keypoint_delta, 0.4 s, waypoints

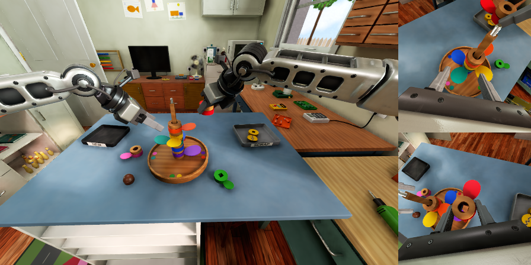R 29 206 431, -39 77 51, 80 0 60, 49. L -150 239 385, 52 77 38, 59 0 -81, 66. Base. Head 8 36. Camera 430, 0 59 81, 100 0 0

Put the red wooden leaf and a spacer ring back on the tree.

R411421475513499515507499499 L391586484490499551444501517
